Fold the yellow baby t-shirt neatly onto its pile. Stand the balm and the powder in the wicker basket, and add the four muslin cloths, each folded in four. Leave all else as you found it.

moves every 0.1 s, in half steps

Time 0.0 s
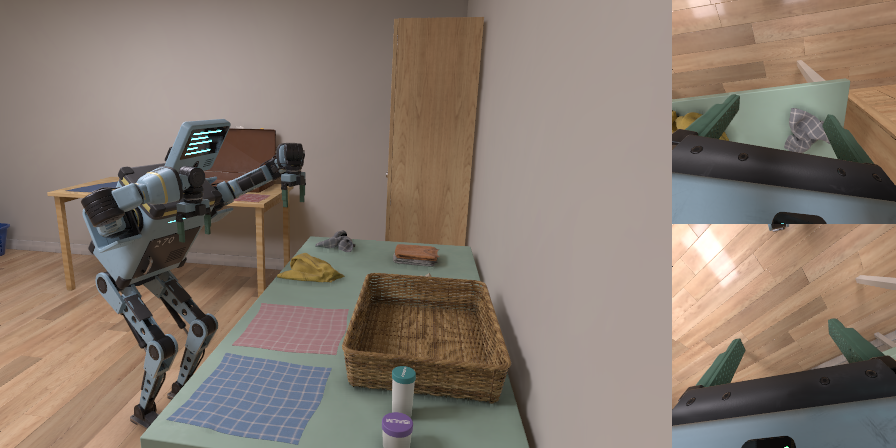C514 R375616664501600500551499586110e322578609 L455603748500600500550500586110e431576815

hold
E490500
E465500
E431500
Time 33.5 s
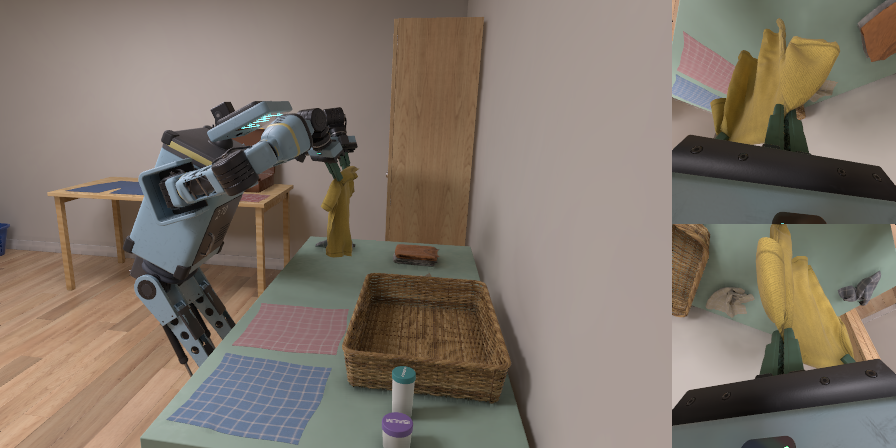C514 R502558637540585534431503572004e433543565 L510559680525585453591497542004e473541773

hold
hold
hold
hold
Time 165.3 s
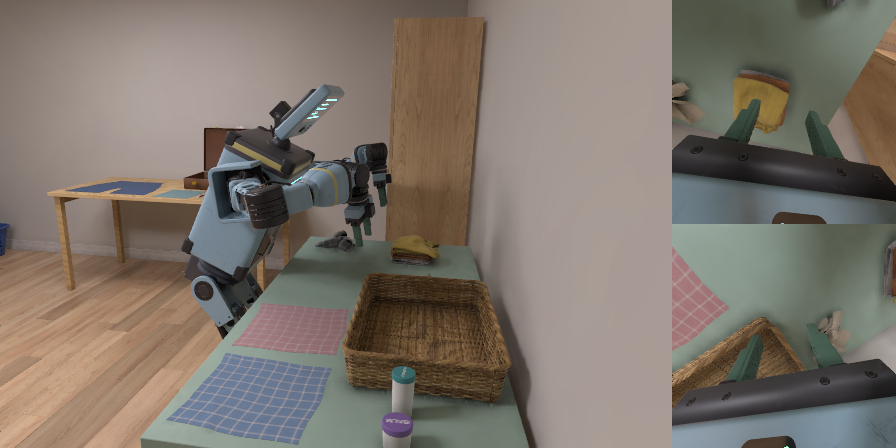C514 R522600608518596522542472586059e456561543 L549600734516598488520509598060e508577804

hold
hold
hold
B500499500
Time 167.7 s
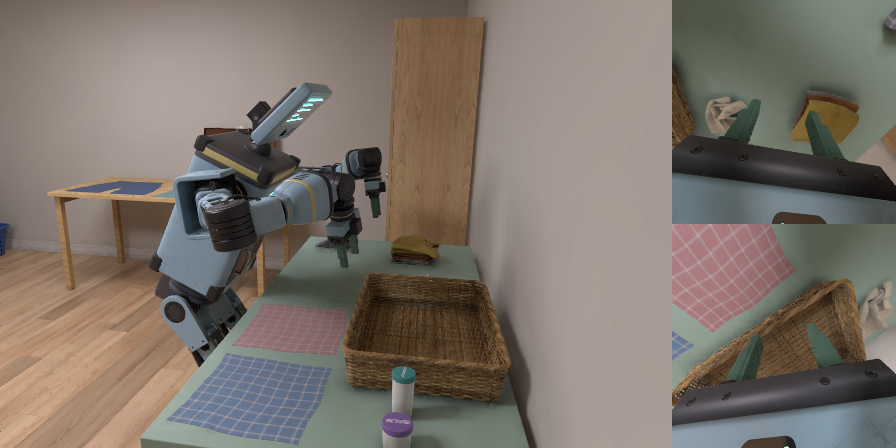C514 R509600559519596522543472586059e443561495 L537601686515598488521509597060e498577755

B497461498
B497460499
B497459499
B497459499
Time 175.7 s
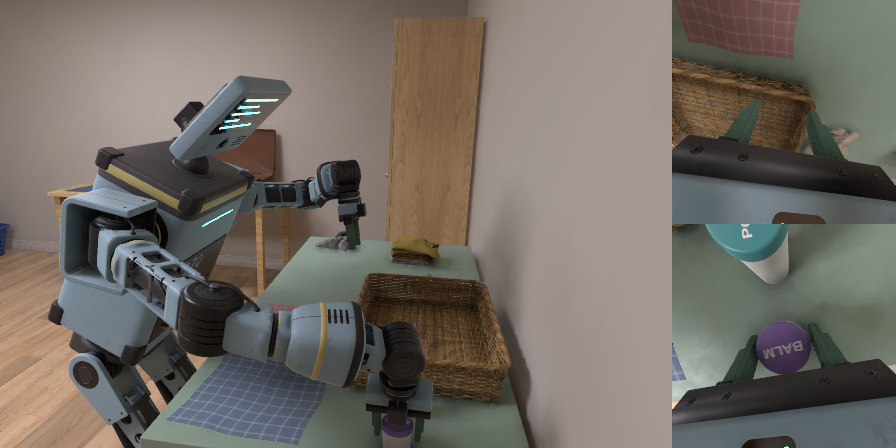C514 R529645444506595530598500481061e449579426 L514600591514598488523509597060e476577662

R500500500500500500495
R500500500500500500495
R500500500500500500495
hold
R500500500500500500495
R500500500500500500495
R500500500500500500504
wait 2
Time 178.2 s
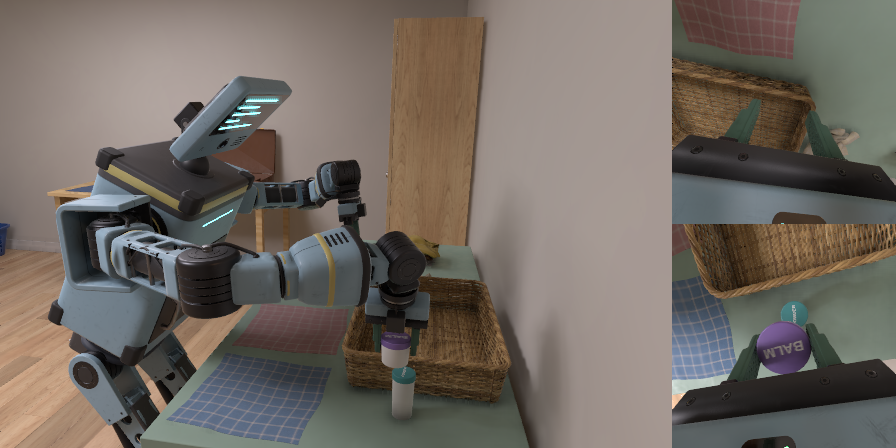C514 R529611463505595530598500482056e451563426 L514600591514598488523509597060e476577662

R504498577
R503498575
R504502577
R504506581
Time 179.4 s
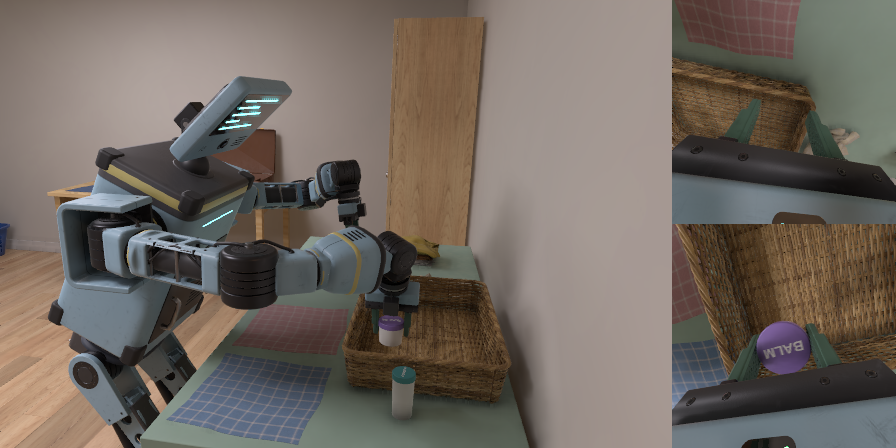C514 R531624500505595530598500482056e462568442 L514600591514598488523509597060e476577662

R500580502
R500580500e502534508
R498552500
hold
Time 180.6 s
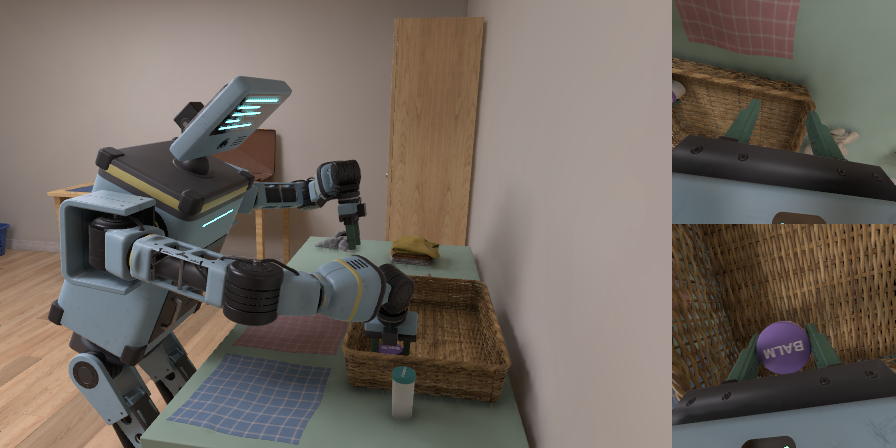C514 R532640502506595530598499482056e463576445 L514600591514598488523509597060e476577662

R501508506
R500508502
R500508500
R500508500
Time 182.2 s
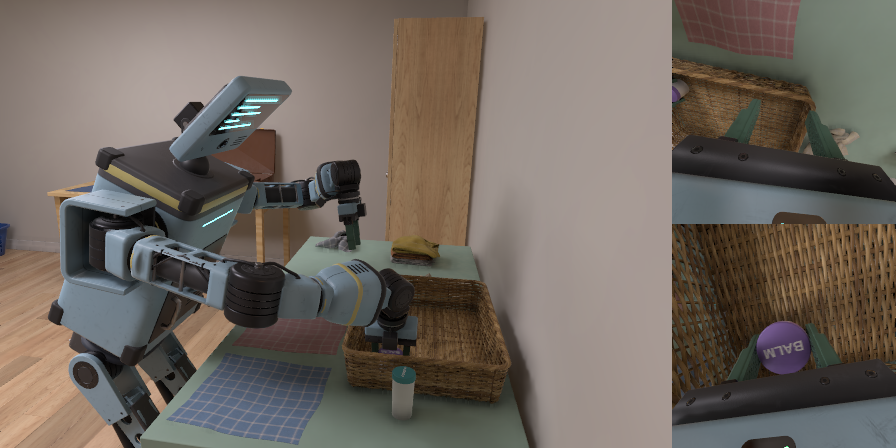C514 R532643503506595530598500482056e464578446 L514600591514598488523509597060e476577662

hold
R500500500500500500500
hold
R500492500
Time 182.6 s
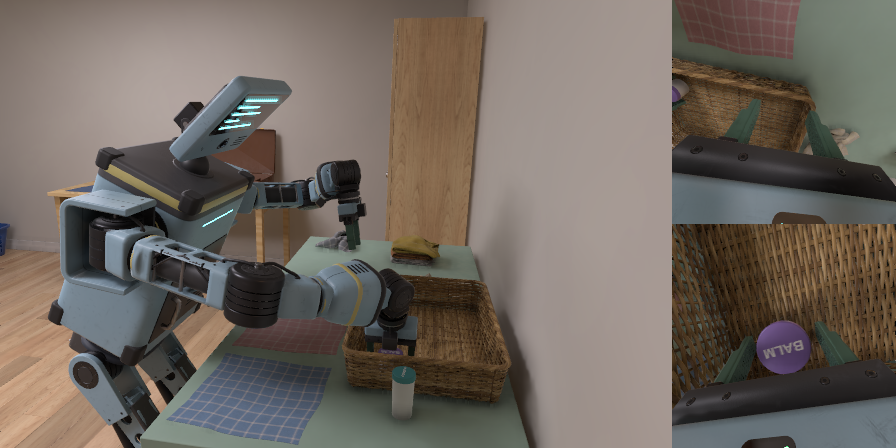C514 R532643503506595530598500481078e464578446 L514600591514598488523509597060e476577662

R500472500
R500448498
R499428494
R500420488
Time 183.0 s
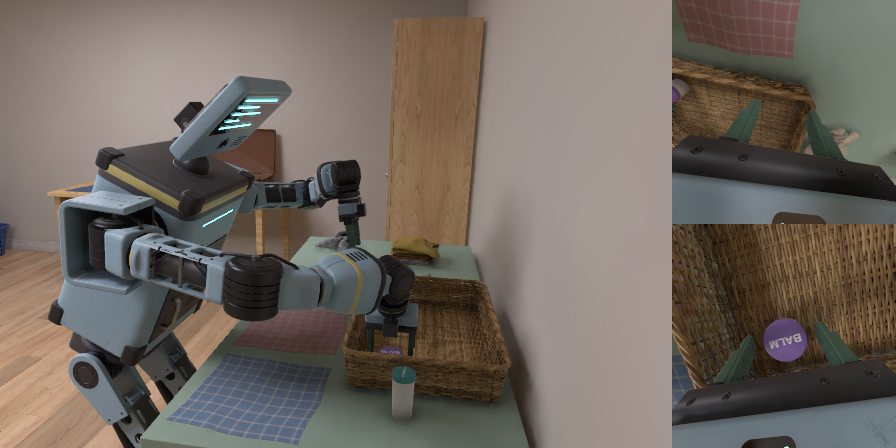C514 R532633502506595530598499481078e463573444 L514600591514598488523509597060e476577662

R499426478
R499434467
R502442453
R504452450
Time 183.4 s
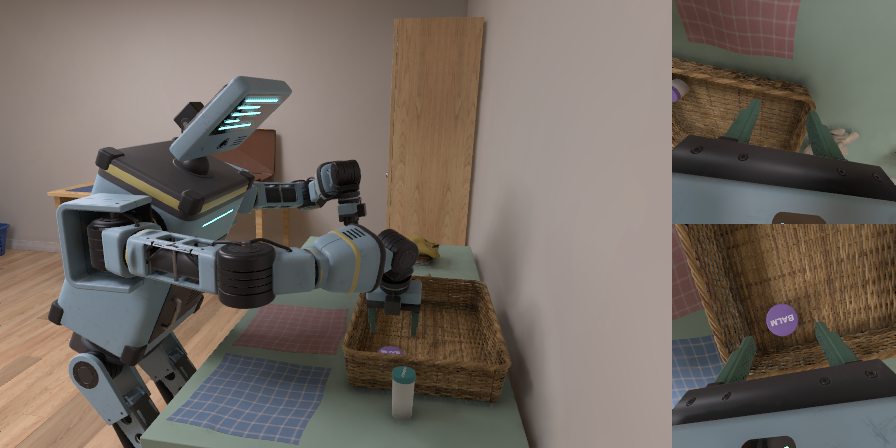C514 R532618495506595530598499481078e461566440 L514600591514598488523509597060e476577662

R502474469
R500492490
hold
hold
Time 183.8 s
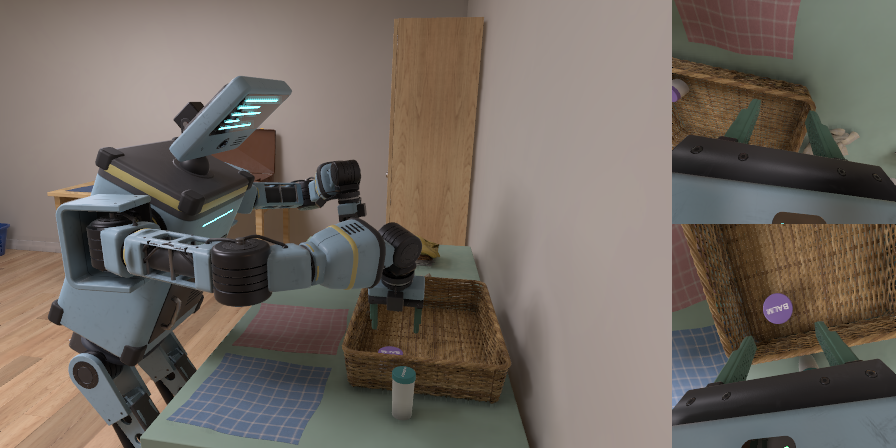C514 R532615491506595530598500481078e460564438 L514601591514598488523509597060e476577662

R501500457
R501498416500502502500
R503500405
R504500422500500500497
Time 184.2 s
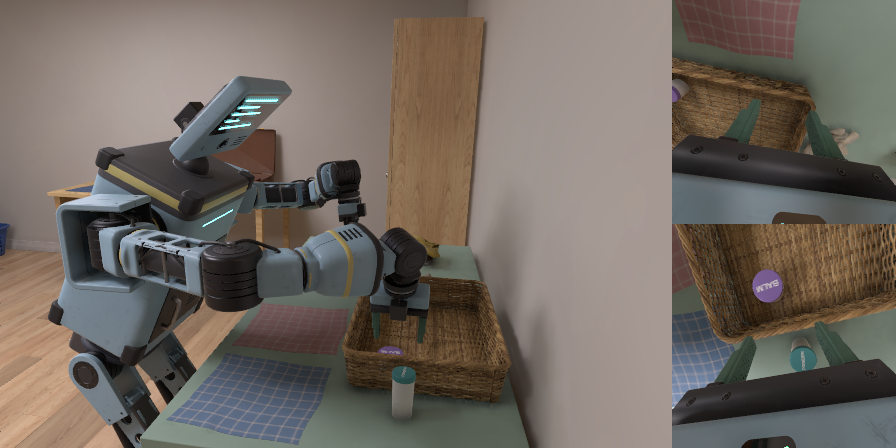C514 R533615478506595531598500480078e457565434 L514600591515598488523509597060e476577662

R505500438500498500497
R506502450
R505522464
R507538476
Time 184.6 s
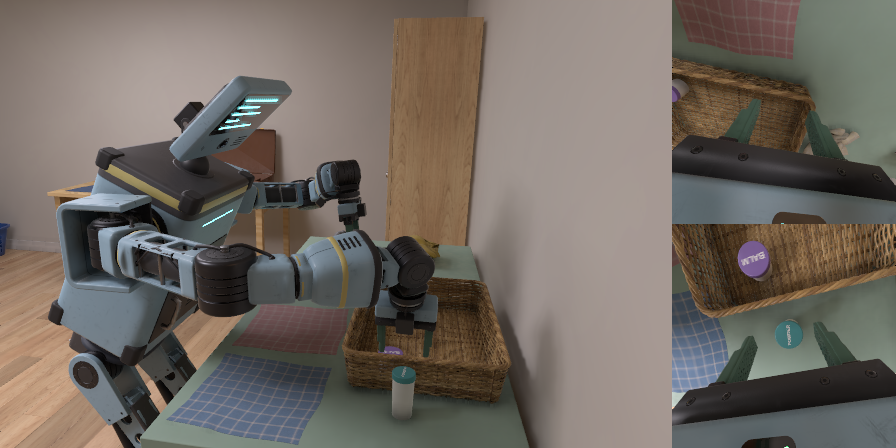C514 R534616467505595531598500481075e455566431 L514600591515598488523509597060e476577662

R505532487
hold
hold
hold
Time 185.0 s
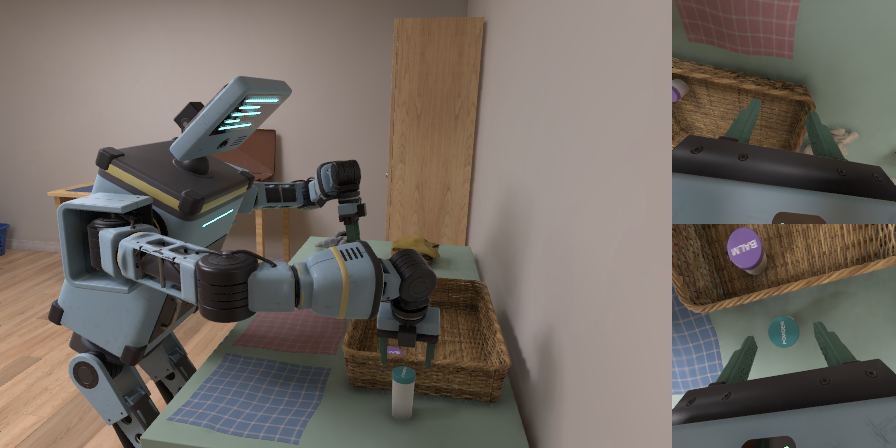C514 R535620465505595531598500481075e456568432 L514600591514598488523509597060e476577662

R499516504500502500497
R498532509500502500495
R498540511
R502536508e501510504
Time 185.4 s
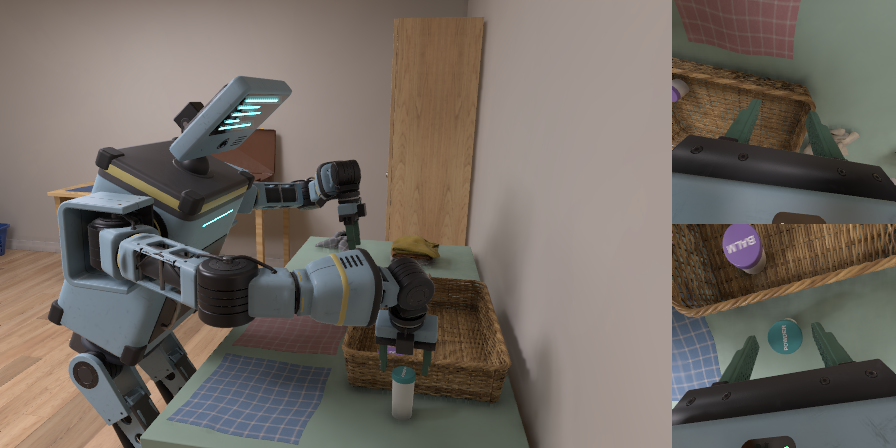C514 R534626466506595530598500480070e456571432 L514600591514598488523509597060e476577662

R502536508
R501536506
R501536504
R500530502
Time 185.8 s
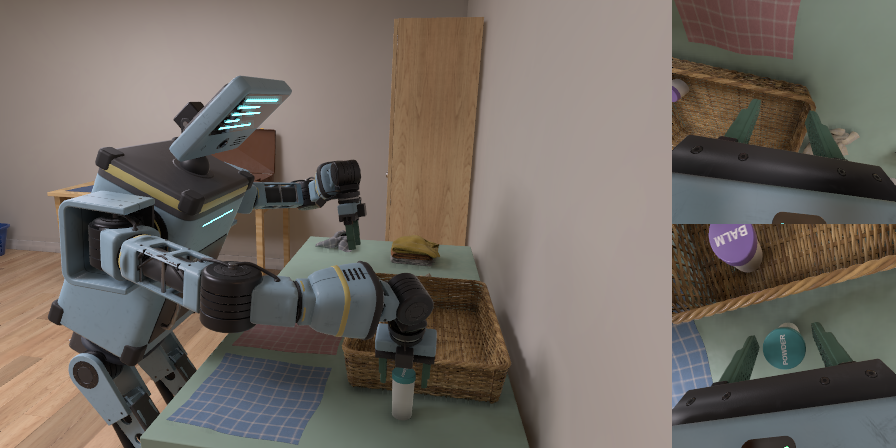C514 R535633467506595530598501480070e456573433 L514600591514598488523509597060e476577662

R500518500
R500506500
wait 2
R500500500500500500495
hold
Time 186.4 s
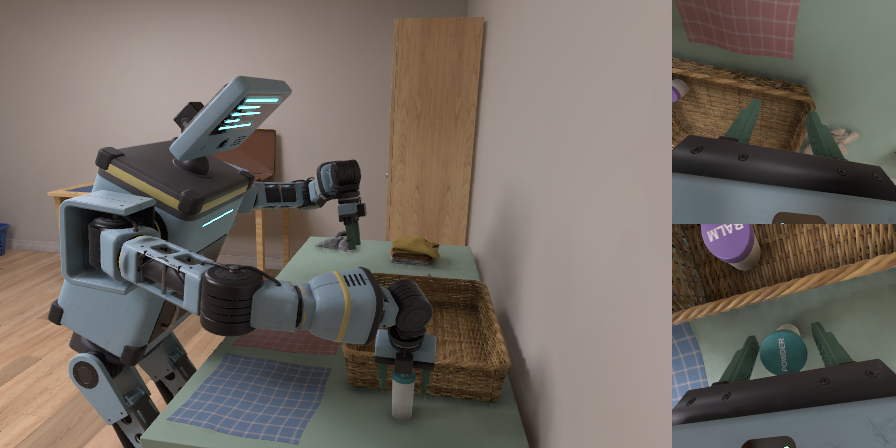C514 R535636468506595530598500480069e456575433 L514600591514598488523509597060e476577662

R500500500500500500495
R500500500500500500495
hold
R500500500500500500495
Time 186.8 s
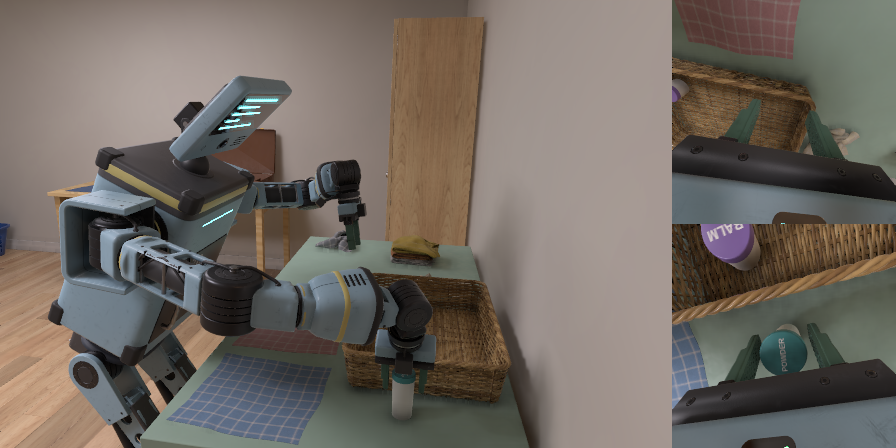C514 R535636468506595530598500480060e456575433 L514600591514598488523509597060e476577662

hold
R500500500500500500495
hold
R500500500500500500495
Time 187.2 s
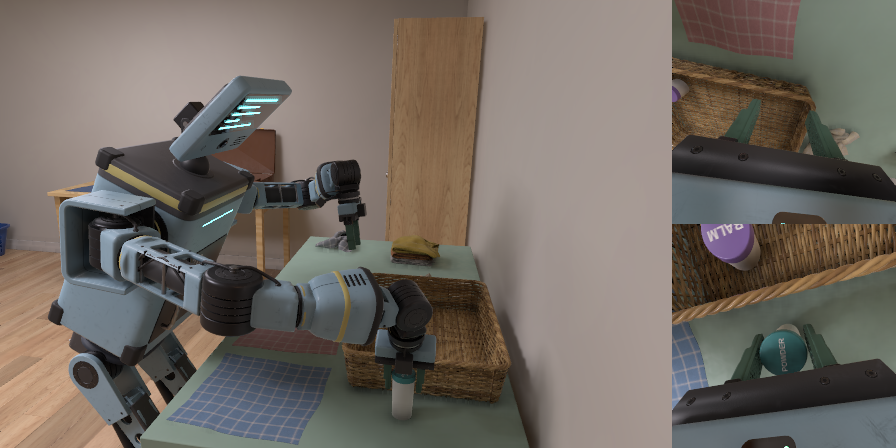C514 R535636468506595530598500480050e456575433 L514600591514598488523509597060e476577662

hold
R500500500500500500495
hold
R500500500500500500495
R500500500500500500504
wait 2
R500468498
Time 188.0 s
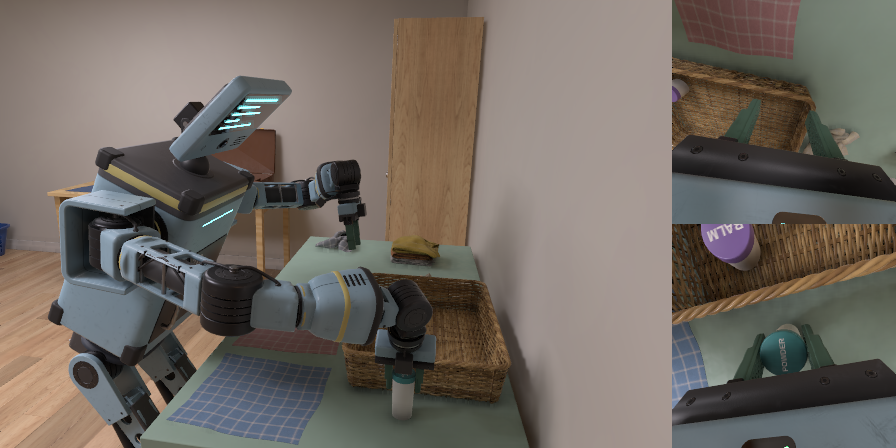C514 R534636468506595530598501480046e456575433 L514601591514598488523509597060e476577662

R499436496500498500500
R499420496500498498500
R500424500
R502420502500508500500
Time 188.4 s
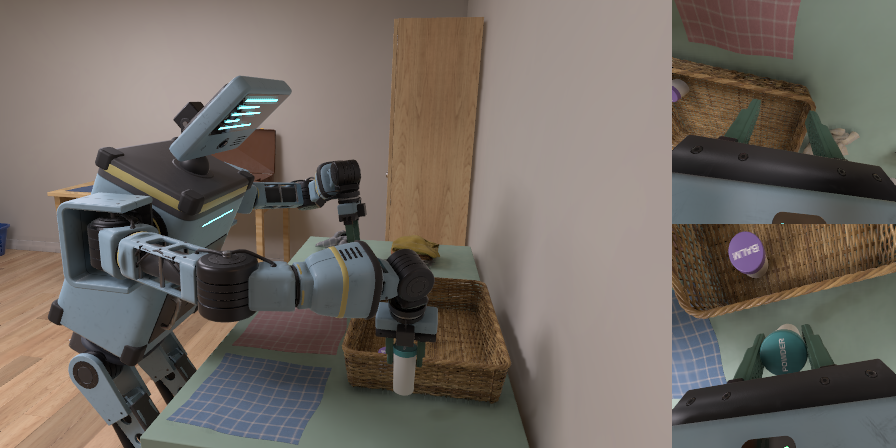C514 R535619467506595530598500481046e456568432 L514600591514598488523509597060e476577662

R507420505500518500500
R510428508500524500500
R513442512500524500500
R519464521500526500500
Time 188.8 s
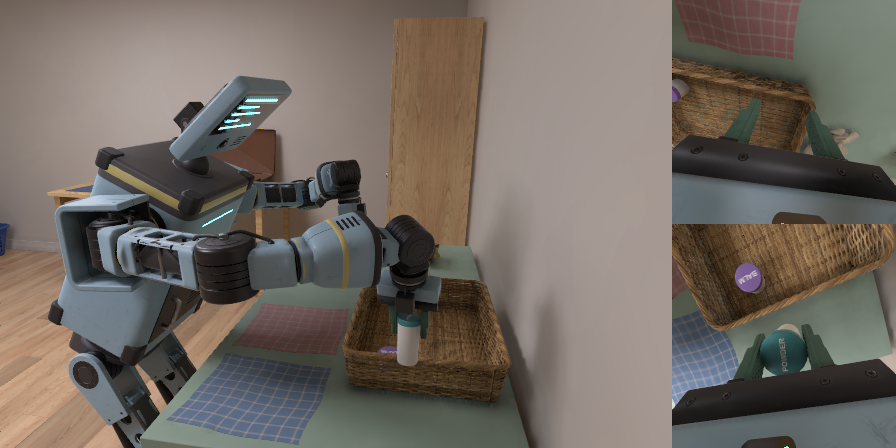C514 R537605469511595529593500464046e456561432 L514600591514598488523509597060e476577662

R529484531500528500500
R540496545500528500500
R546496554500528500500
R547496558498528498500
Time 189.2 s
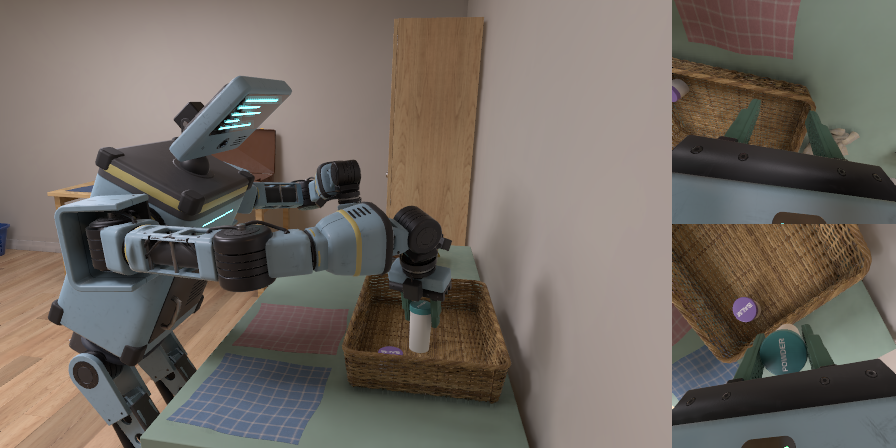C514 R545604479516595526584501445046e461559441 L514601591514598488523509597060e476577662

R547498558498526498500
R545506560500522498500
R543516559500518498500
R537526550500518500500
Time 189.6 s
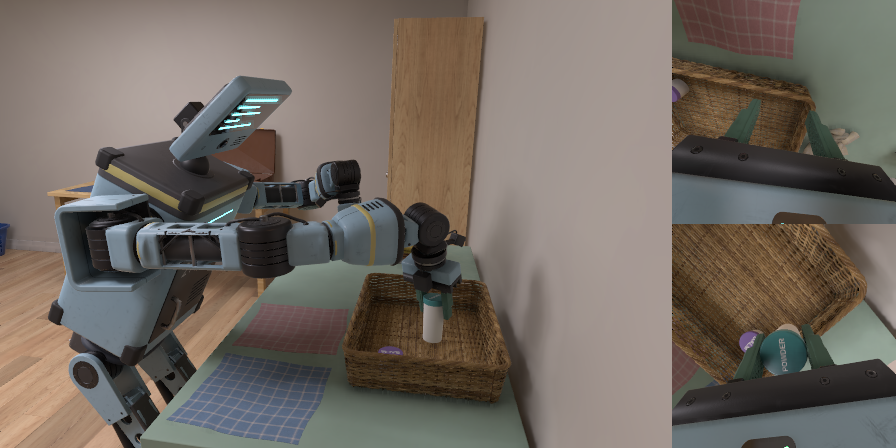C514 R554606492521595523574500433046e468559456 L514600591514598488523509597060e476577662

R528536539500516500500
R515554523
R504570509
R500574502
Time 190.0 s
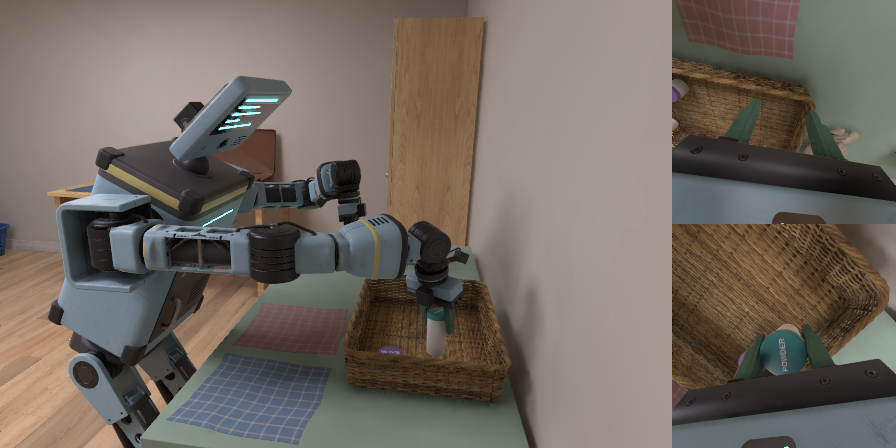C514 R557619496522595521570500429046e471565463 L514600591514598488523509597060e476577662

R500570502
R500556502
R500540500
R500526498
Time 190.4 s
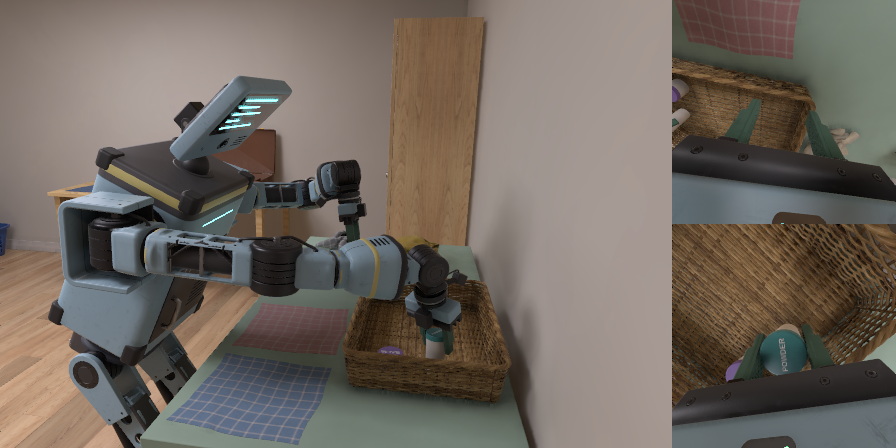C514 R557630496522595522570500429046e471571464 L514600591514598488523509597060e476577662

R500516498500502500500
R500508500
hold
hold
hold
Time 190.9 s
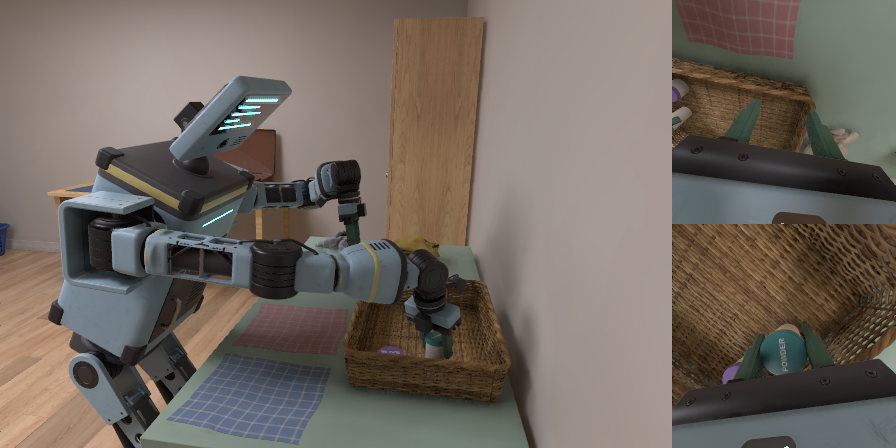C514 R557632496522595521570500428046e471573464 L514600591514598488523509597060e476577662

hold
R500502500
R500506500
R500508500
R500506500
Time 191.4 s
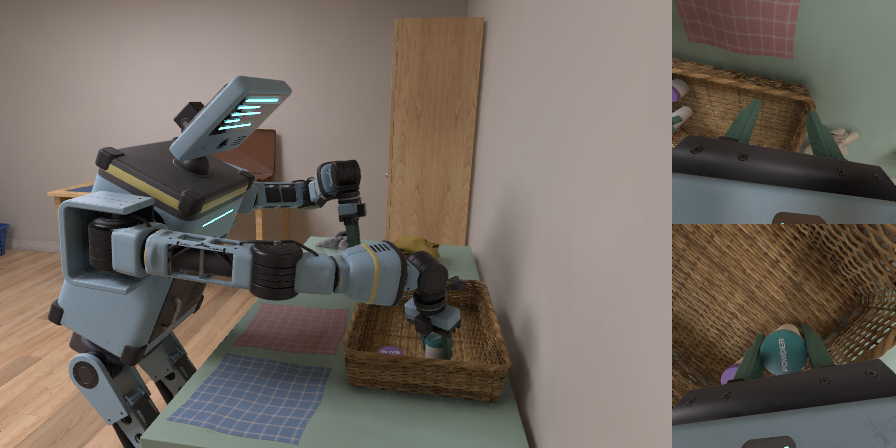C514 R557633496522595521570500428046e471573465 L514600591514598488523509597060e476577662

R500506500
R500506500
R500506500
R500506500
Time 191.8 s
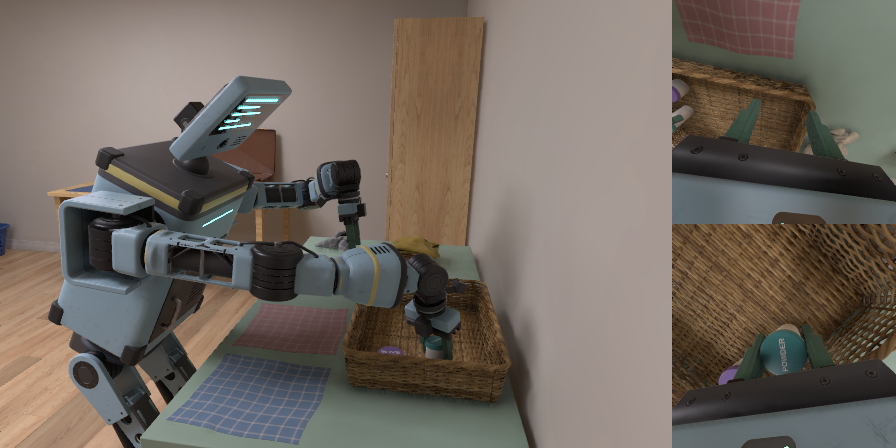C514 R557634496522595521570500428046e471574465 L514600591514598488523509597060e476577662

R500506500
R500500500
hold
hold
hold
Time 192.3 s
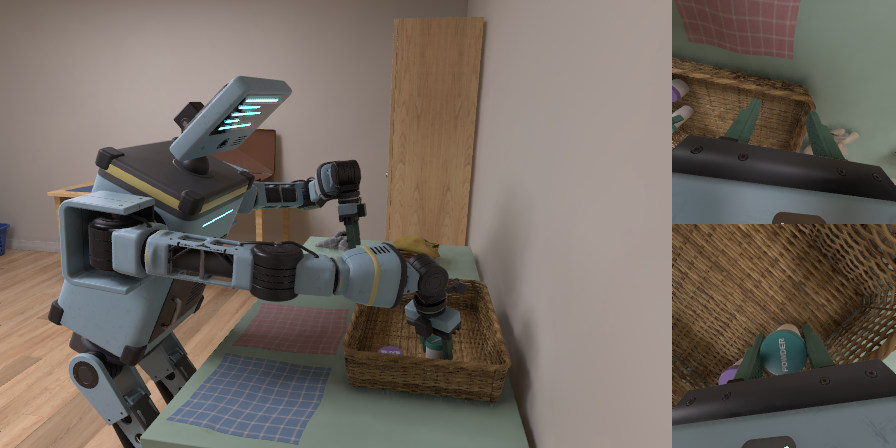C514 R557634496522595521570500428046e471574465 L514600591514598488523509597060e476577662

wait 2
R500500500500500500490
hold
R498500500500500500524
hold
R500500500
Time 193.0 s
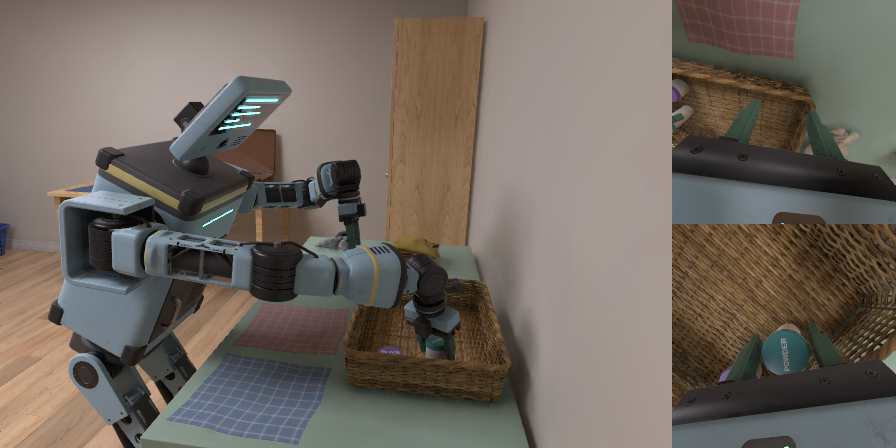C514 R557634496522595521570500428067e471574465 L514600591514598488523509597060e476577662

hold
R500494500
R500472500
R500448498
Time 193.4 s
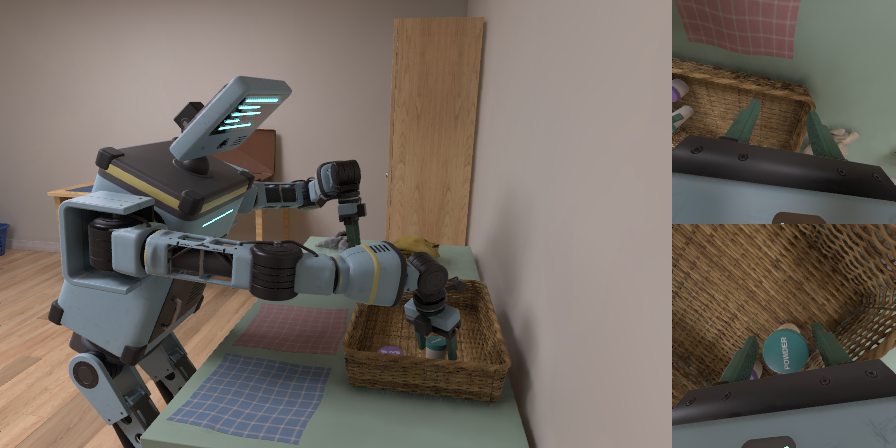C514 R557632496522595521570500428070e471573464 L514601591514598488523509597060e476577662

R497430496
R495426495500496500496
R493438493498486498500
R490454490493478497496
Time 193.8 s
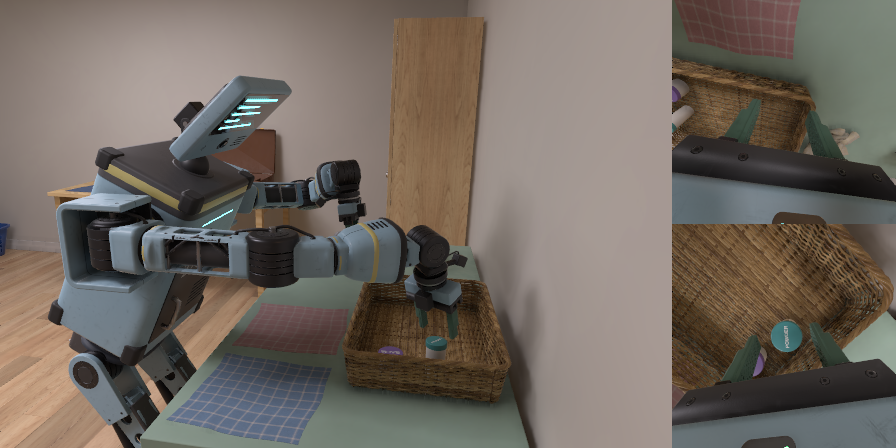C514 R556617495522595522573499432066e470565461 L514600591515598488523509597060e476577662

R485464485491474498500
R480464482493474497496
R475470477493474497500
R474472473493472497496
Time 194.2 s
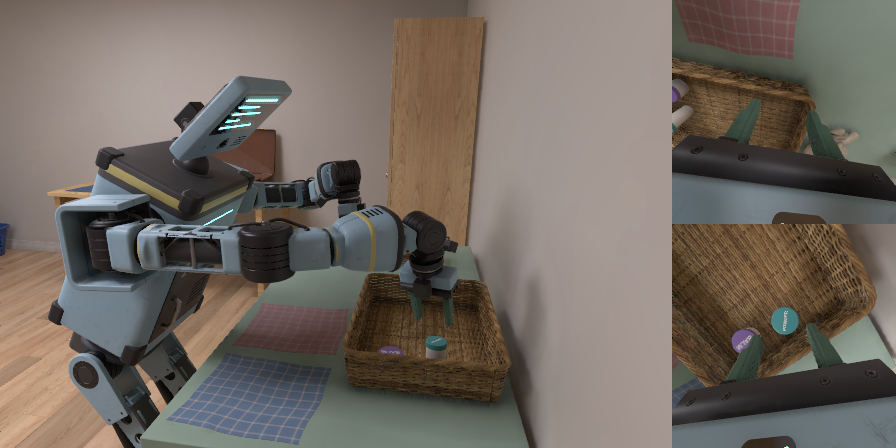C514 R552610491520596520584493447058e468561455 L514601591514598488523509597060e476577662

R474478471491472498500
R472482471491474498496
R470488472493474497500
R472492471494472499500
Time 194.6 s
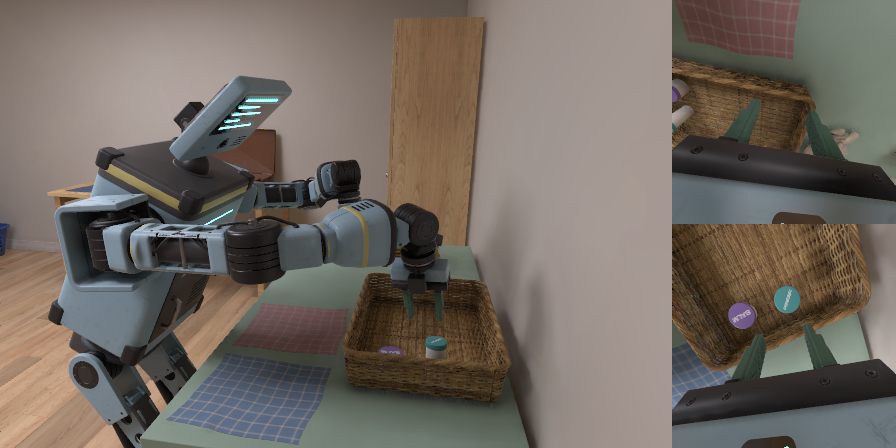C514 R546605485519596518593488465050e464559446 L514600591514598488523509597060e476577662

R472498473494470499500
R471500477493468497497
R469502478493468497500
R468500476493468497500
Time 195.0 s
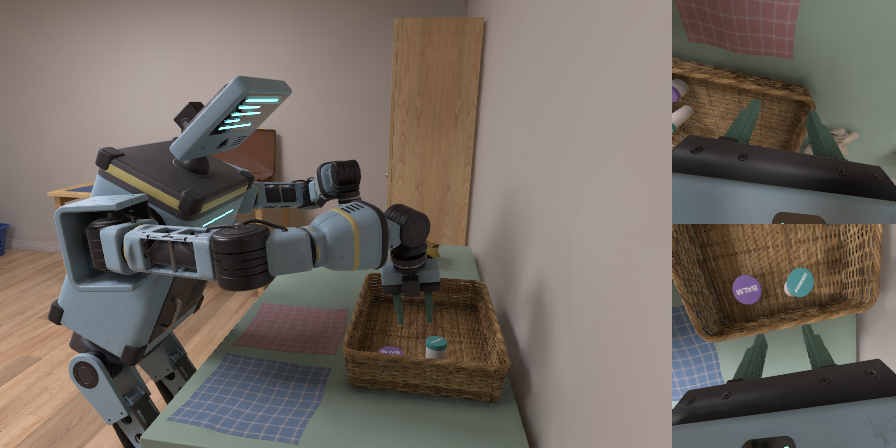C514 R540605480517597517598485489047e460558439 L514600591514598488523509597060e476577662

R468500476493468497500
R468500476495466497496
R467502476496466499500
R464502475494468499500
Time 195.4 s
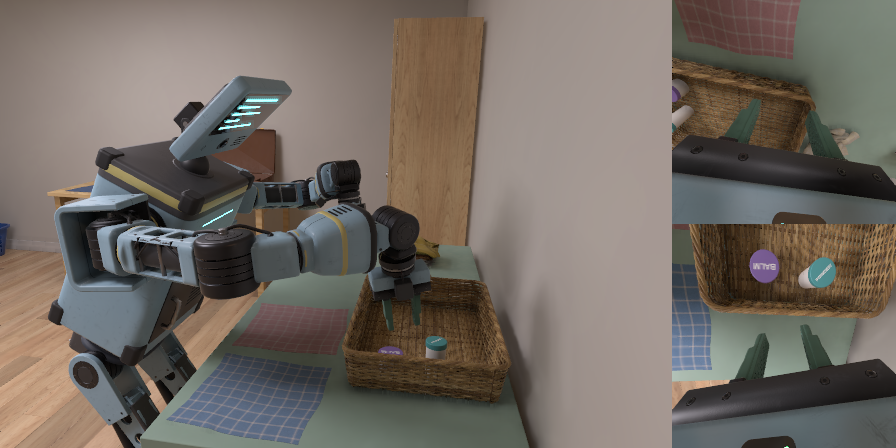C514 R533605474515597517597483514043e455559432 L514600591514598488523509597060e476577662

R464500475493468497500
R464500475493466497497
R462500475493466497500
R460500476493468497500
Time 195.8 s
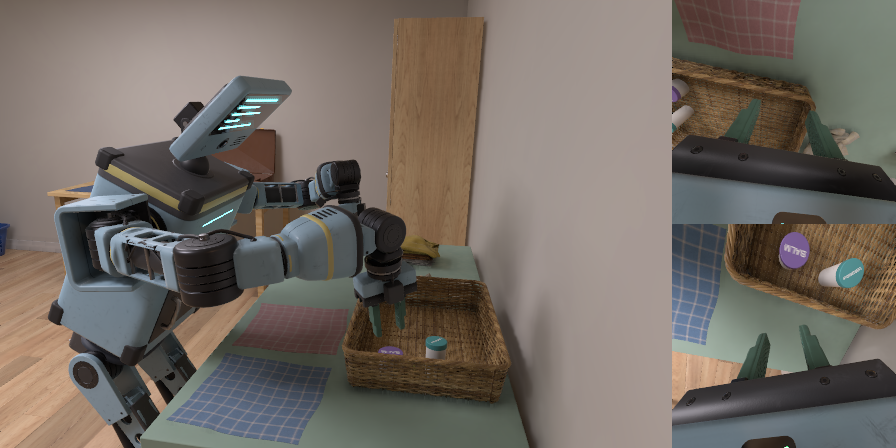C514 R525605469513598515590482538040e449559425 L514600591514598488523509597060e476577662

R460500476495468497500
R460500474496468499496e465492470
R458502474494468499500e468496472
R458500476493466497500e466498472
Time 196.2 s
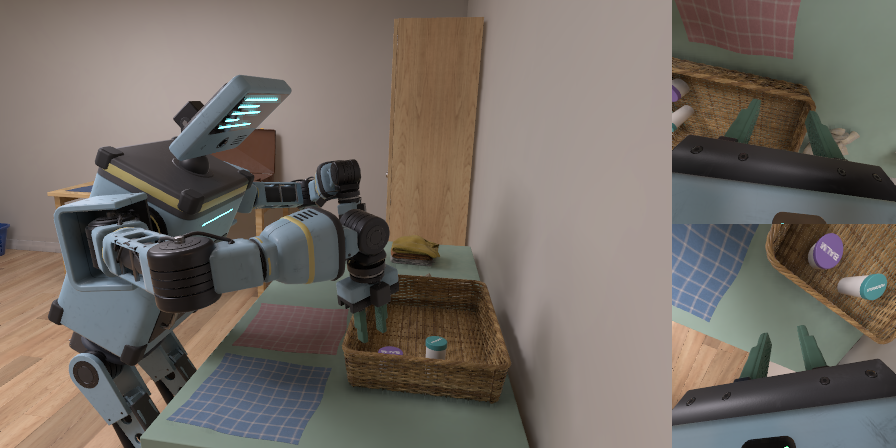C514 R517605463512598514578482560036e442558418 L514600591515598488523509597060e475577662

R456502474493466497500
R460496476495470497500
R475504487
R493500495498494500500
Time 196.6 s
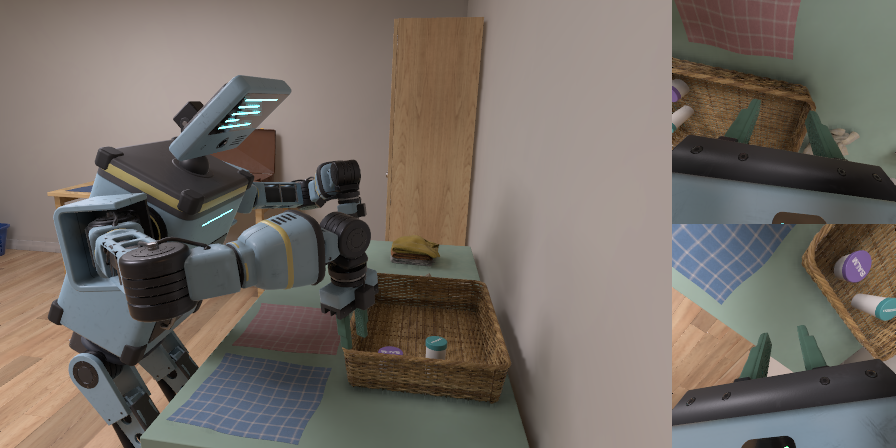C514 R509606459512599513564483575036e435559413 L513600591514598488523509597060e475577662

hold
hold
hold
B497496500
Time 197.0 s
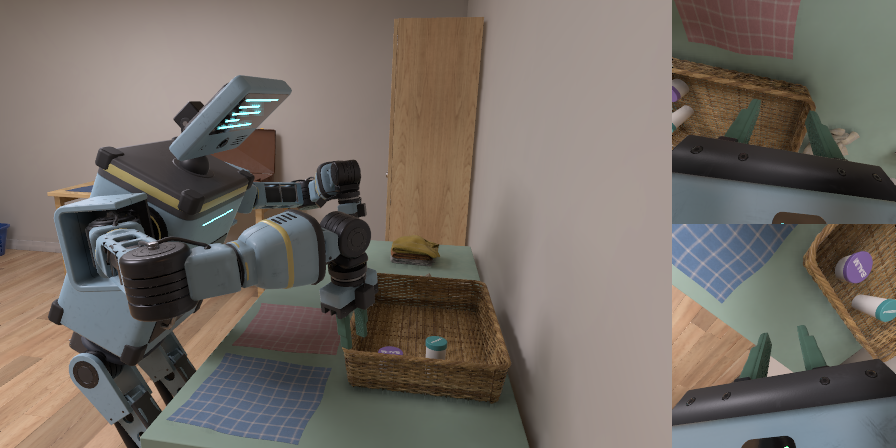C514 R509605459511599512564483575036e436559413 L514600591514598488523509597060e475577662

B491491500
R498500498 B485484501
B480478501
B475473501
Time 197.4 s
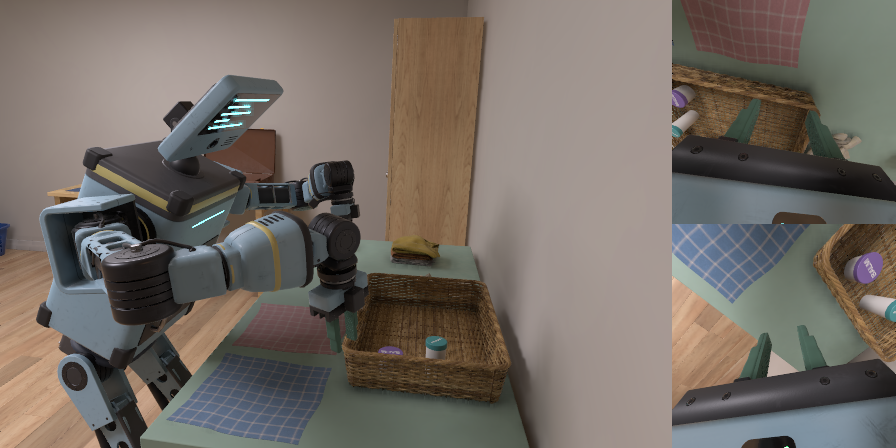C514 R503605454511599512564484575036e429559409 L507601587514598488523509597060e469577657

B471470501
B468467502
B467465502
B467464502
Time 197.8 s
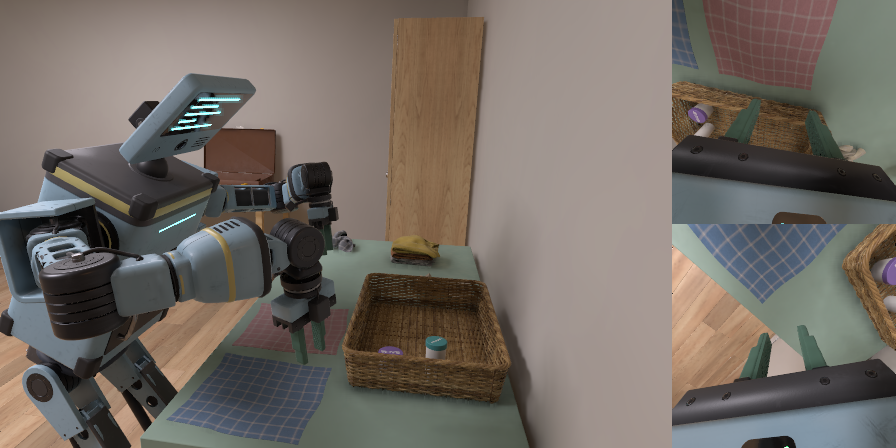C514 R487605444511599512563484576036e414559398 L491600576515598488522509597060e452577647

B467465502
B468467501
B471470501
B475473501
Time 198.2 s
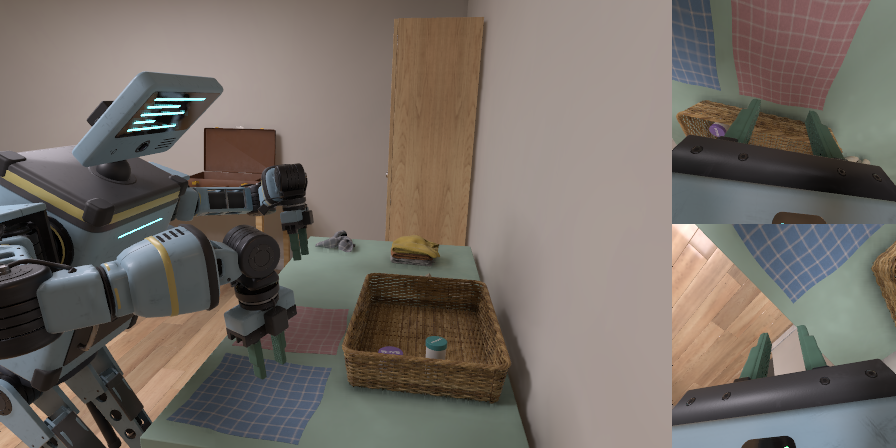C514 R471605432511599512563483576036e398559386 L474600565515598488522509597060e436577635

B479477501
B484483501
B490489501
hold
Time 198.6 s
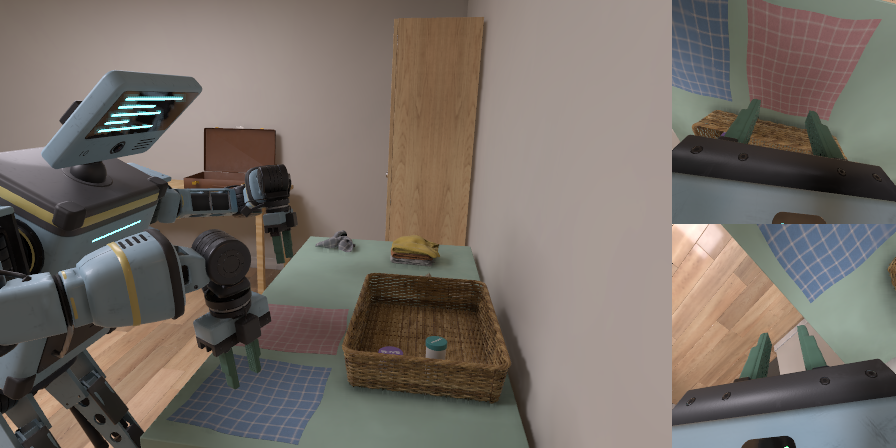C514 R462605426511599512563483576036e390559380 L465600559515598488522509597060e427577629

hold
hold
hold
hold
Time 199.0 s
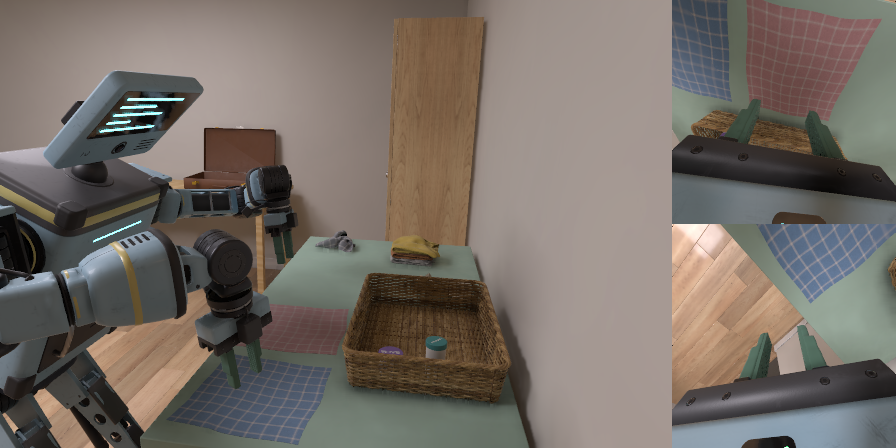C514 R463606427511599512563484576036e390559380 L466601559515598488522509597060e427577629

L476504462500500502497
L457512425499502504500
L448516410501502506497e543494449
L449514412501502506494e542488445
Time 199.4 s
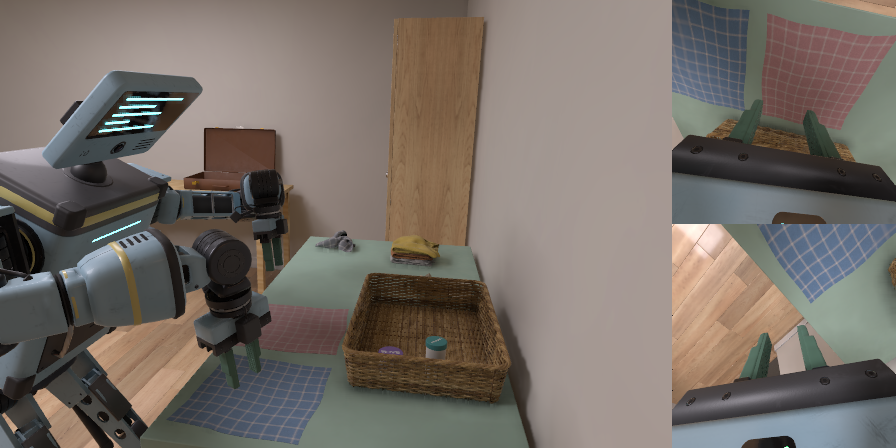C514 R463606427511599512563484576036e390559380 L459603547512599488522509597054e433577622

L449514416499502504500e541500437
L452518418499500504496e539502436
L454518419499500506500e536500432
L456518419499502506500e533504427
